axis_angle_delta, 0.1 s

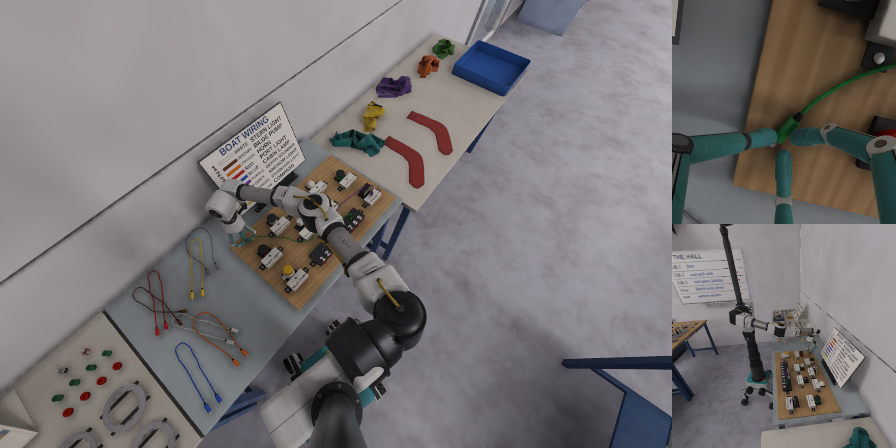R 661 -6 19, 0 0 -100, -100 1 0, 13, tips 0 -14 198, 11 7 198, -10 6 198. Base. Camera 34 -42 1106, 38 -27 -89, -59 -81 0

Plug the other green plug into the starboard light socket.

position: -0.3 0.0 3.0; gripper: 1.4; thumb: 0.0 -0.2 0.1; index: 0.2 0.1 0.1; middle: -0.3 0.2 0.1
base: 0.0 0.0 0.0
